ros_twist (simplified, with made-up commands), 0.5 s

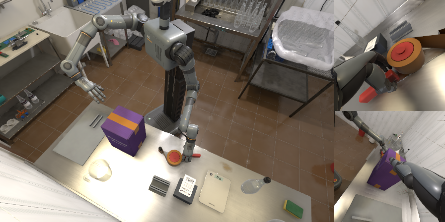R 617 -2 340, -3 9 -100, -28 95 10, 27, tips 58 103 74, 33 140 100, 6 153 102, -22 144 97. L 312 610 30, 6 4 -100, -73 -68 -7, 44, tips 17 -17 123, 26 -77 125, 6 -77 125, -15 -76 121. Base. Camera 706 819 1195, -38 -42 -83, -79 62 4

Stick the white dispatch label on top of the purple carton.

right_twist: {linear: {x: 0.000, y: 0.000, z: 0.000}, angular: {x: 0.00, y: 0.00, z: 0.00}}
right_gripper: {position: 0.027}
right_thumb: {thumb_x: 0.000, thumb_y: 0.000, thumb_z: 0.000}
right_index: {index_x: 0.000, index_y: 0.000, index_z: 0.000}
right_middle: {middle_x: 0.000, middle_y: 0.000, middle_z: 0.000}
right_ring: {ring_x: 0.000, ring_y: 0.000, ring_z: 0.000}
left_twist: {linear: {x: 0.008, y: 0.028, z: 0.152}, angular: {x: 0.12, y: -0.15, z: -0.07}}
left_gripper: {position: 0.041}
left_thumb: {thumb_x: 0.000, thumb_y: -0.006, thumb_z: 0.000}
left_index: {index_x: 0.001, index_y: 0.006, index_z: 0.000}
left_middle: {middle_x: 0.000, middle_y: 0.006, middle_z: 0.000}
left_ring: {ring_x: 0.000, ring_y: 0.004, ring_z: 0.000}
cmd_vel: {linear: {x: 0.000, y: 0.000}, angular: {z: 0.000}}
